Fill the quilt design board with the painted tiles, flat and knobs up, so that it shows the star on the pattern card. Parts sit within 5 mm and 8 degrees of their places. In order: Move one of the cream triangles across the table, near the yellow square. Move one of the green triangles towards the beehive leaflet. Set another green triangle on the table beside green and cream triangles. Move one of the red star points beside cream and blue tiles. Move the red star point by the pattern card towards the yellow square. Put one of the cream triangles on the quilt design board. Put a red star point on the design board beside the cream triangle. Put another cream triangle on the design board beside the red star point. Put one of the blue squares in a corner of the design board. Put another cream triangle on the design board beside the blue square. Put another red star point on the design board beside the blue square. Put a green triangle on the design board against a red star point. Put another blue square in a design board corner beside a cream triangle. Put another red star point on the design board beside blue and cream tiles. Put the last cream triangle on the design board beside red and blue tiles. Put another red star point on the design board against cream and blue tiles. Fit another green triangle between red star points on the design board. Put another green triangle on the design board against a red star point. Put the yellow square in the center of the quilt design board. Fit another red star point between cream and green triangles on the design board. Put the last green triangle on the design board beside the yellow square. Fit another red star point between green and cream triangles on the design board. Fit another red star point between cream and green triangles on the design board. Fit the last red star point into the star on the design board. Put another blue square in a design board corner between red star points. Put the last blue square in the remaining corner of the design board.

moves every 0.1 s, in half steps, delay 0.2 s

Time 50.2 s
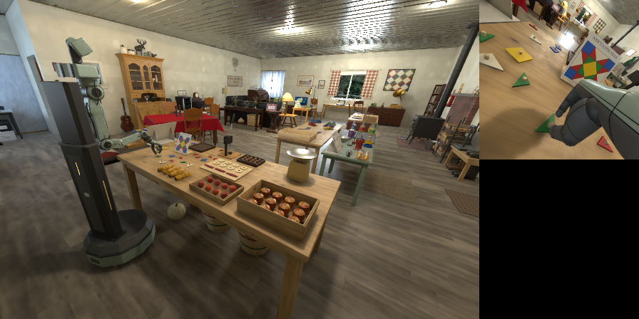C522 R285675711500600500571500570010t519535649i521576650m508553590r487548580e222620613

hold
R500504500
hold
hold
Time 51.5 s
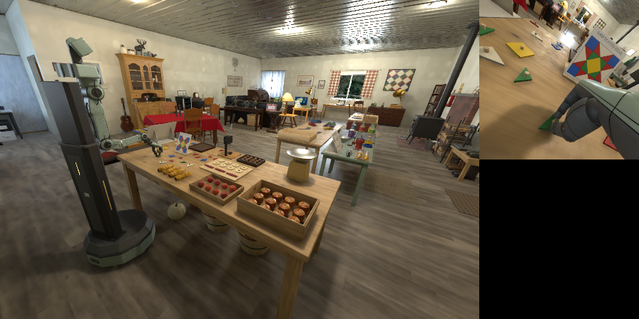C522 R285679711500600500571500570001t519541649i522570651m508553590r487548580e222620613

Rt501507498m500499496r500500496
R500496500t501507498i501495499
R500470500m500500496r500500496
R506446499i501494499m500500496r500500497
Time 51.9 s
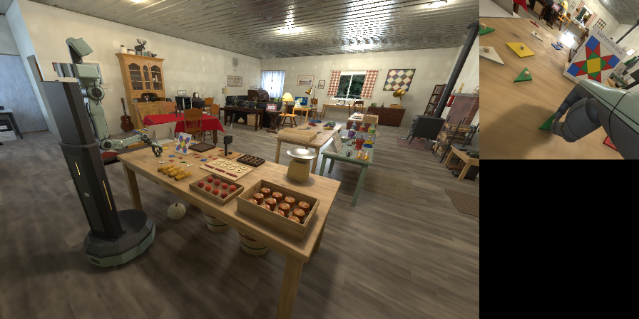C522 R285679711500600500571500570000t519543648i521570650m508552587r487548576e222620613

R538438492500506500500m500500496r500501497
R572446484498512501500
R594464480498514501500m500501497r500501498
R607482479500514500500
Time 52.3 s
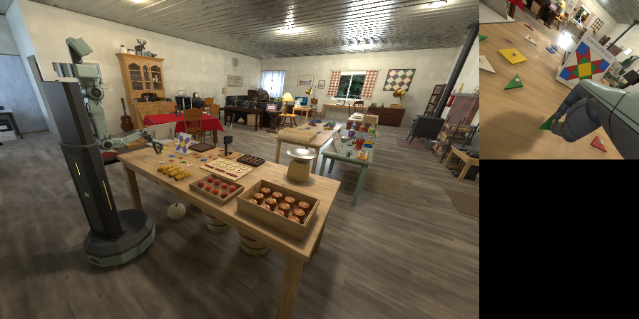C522 R292667709500600500574500567000t520543649i522569651m508552582r487549573e224620616

R610494478500516500500
R610498476499518498500
R610500476499516498500
R610500476499516498500
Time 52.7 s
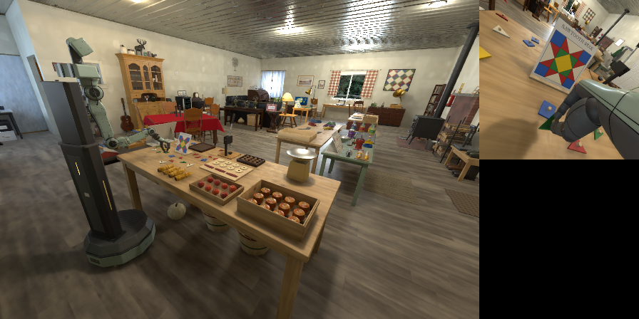C522 R316665704499600500582500558000t520543649i522569651m508553580r487550571e233619624

R610500478499516498500
R609500478499516498500
R608498477499518498500
R610498476499518498500
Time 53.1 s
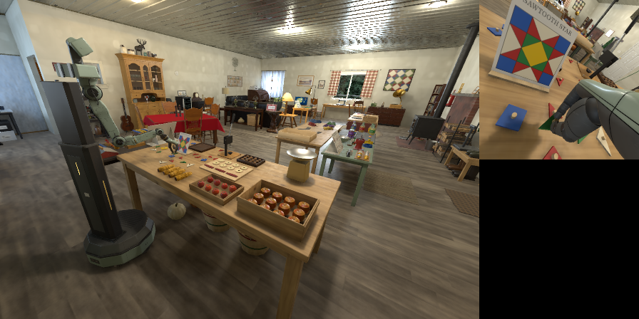C522 R340665699499600500588501548000t520543649i522569651m508553580r487550571e246616631

R610500476499516498500
R610500478501516497500
R609504478500518496500
R604510478498516496500
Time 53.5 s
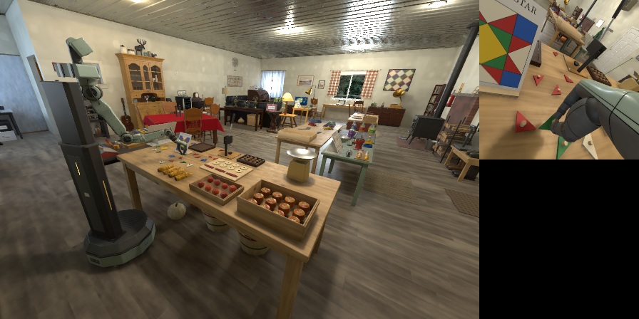C522 R364665694498600500593501536000t520543649i522569651m508553580r487550571e263610637

R588524481499514498500
R570534485501512497500
R542542492
R516544497
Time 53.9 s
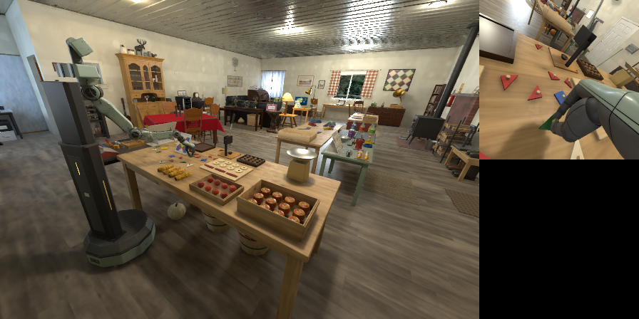C522 R384670689499600500596501526000t520543649i522569651m508553580r487550571e279600641

R501532502
hold
R499502503499500498500
hold
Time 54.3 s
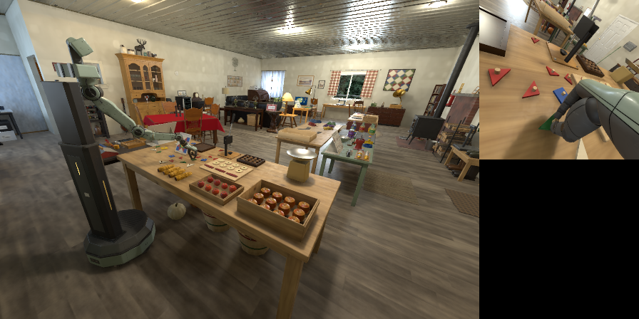C522 R386676689500600500597500526000t520543649i522569651m508553580r487550571e282597642

hold
R498502501
R498508501
R500512500
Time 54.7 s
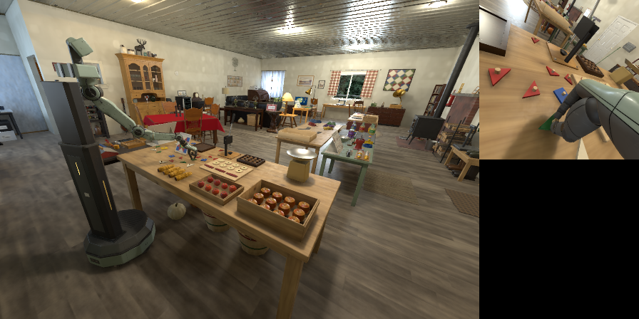C522 R386677689500600500597500526000t520543649i522569651m508553580r487550571e282597642

R500510500
R500506500
R500506500
hold
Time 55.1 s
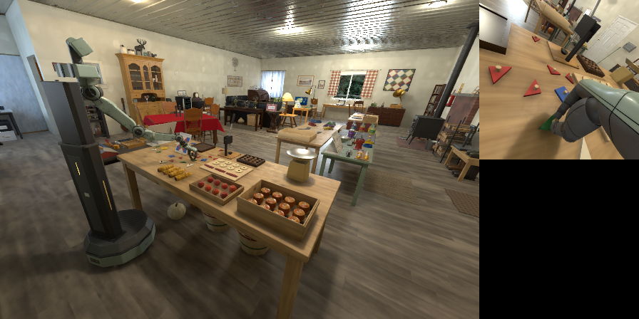C522 R386679689500600500597500526000t520543649i522569651m508553580r487550571e283597642

hold
hold
hold
Rt500503500i500496499
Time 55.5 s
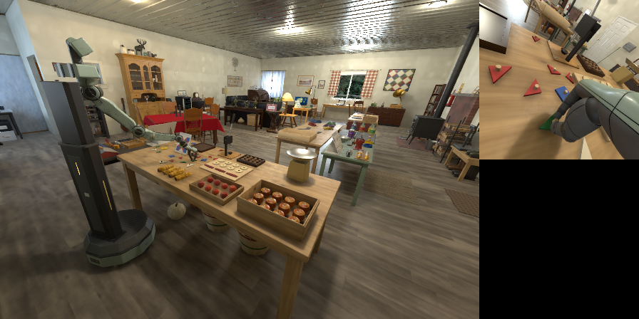C522 R386679689500600500597500526000t520543649i522569650m508553580r487550571e283597642

R500500500t500501500i500499500
Rt500500499i500501500
Rt500500499
Rt500499500i500501500
Rt500499500i500502500
R500498500t500496500i499505500
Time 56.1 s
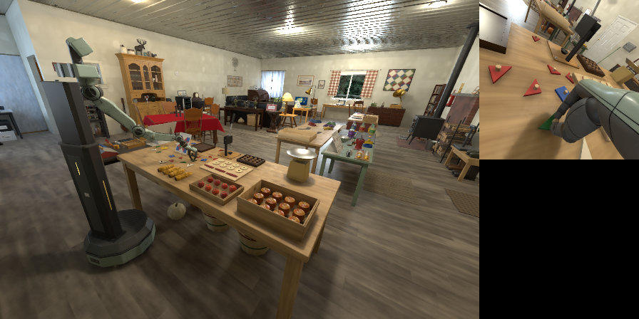C522 R386679689500600500597500526002t519540649i522570651m508553580r487550571e283597642

R498494501t500494500i499508500m500500503r500499503
R497472499t500496500r500499505
R495452498500502500500i499503500r500499506
R478446490500512500500m500500503r500500505
R459456481500520500500i500499500
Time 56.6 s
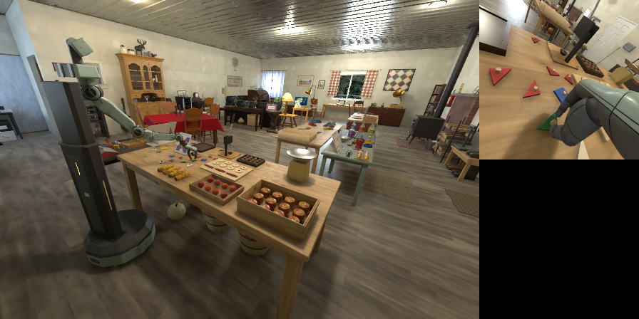C522 R386673689500600500597500525011t519536649i521578651m508553583r487549576e281599641

R446464478500524500500m500500503r500500502
R433476473499528503500m500500503
R425490468499534503500
R422498467498536501500m500500502
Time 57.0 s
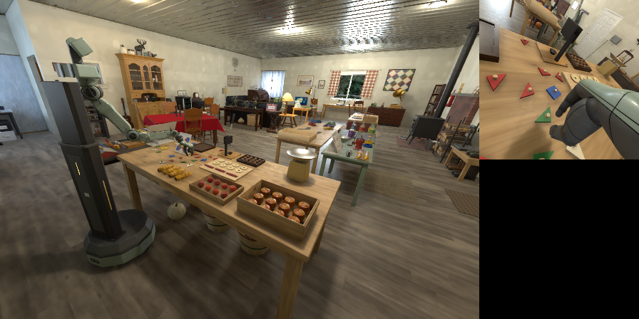C522 R374665684500600500600499507010t519536649i521577651m508553586r487548579e267607638

R422500467498536501500m500500502
R422502467499536503500
R422502467499536503500
R422502467498536501500
